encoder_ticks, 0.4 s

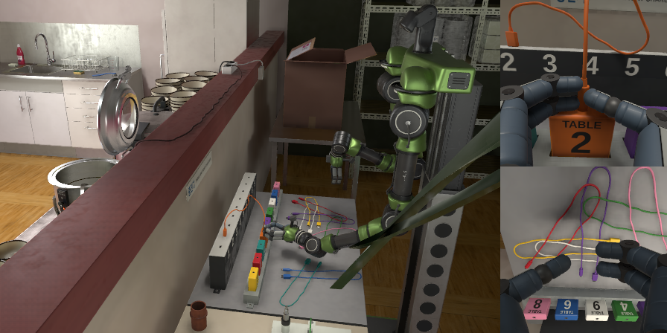R joints -7 -26 141 -41 -107 -107, 289 -260 187, 0 2 -100, -17 98 2, 25, tips 0 -22 130, 12 20 130, -12 20 130. L joints -12 -7 69 136 -42 -59, 574 93 116, 99 1 14, 1 -100 -5, 2, tips 0 9 126, 12 -9 131, -12 -10 131. Torso joints 716. Base. Camera 359 1747 1097, 15 -91 -39, -99 -17 1
1963,1752,3647,1585,830,825,25,0,-22,130,12,20,130,-12,20,130,1910,1969,2836,3593,1576,1377,2,0,9,126,12,-9,131,-12,-10,131,716,0,0,2048

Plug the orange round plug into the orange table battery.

1963,1752,3647,1585,830,825,25,0,-22,130,12,21,131,-12,21,131,1904,1944,2882,3564,1610,1425,1,0,10,126,12,-10,131,-12,-11,131,717,0,0,2048
